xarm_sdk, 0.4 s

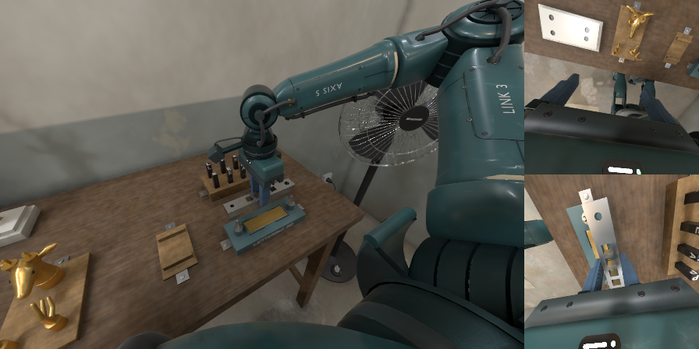R 375 -200 890, 0 0 -100, 100 0 0, 30. L 309 280 1091, 0 0 -100, 0 -100 0, 110. Base. Head -31 38. Camera 104 -45 1198, 68 -41 -62, -51 -86 0
right.set_servo_cartesian([374.5, -200.2, 890.1, 179.8, -0.1, 90.2])
right.set_gripper_position(231)
left.set_servo_cartesian([309.0, 279.7, 1090.8, 180.0, 0.0, 0.1])
left.set_gripper_position(850)
base.move(0.0, 0.0, 0.0)
head.move(-31.0, 38.0)

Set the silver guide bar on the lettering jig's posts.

right.set_servo_cartesian([364.0, -199.9, 892.2, 180.1, 0.0, 90.2])
right.set_gripper_position(2)
left.set_servo_cartesian([308.6, 279.9, 1090.9, 180.0, 0.0, 0.1])
base.move(-0.1, -0.1, 0.0)
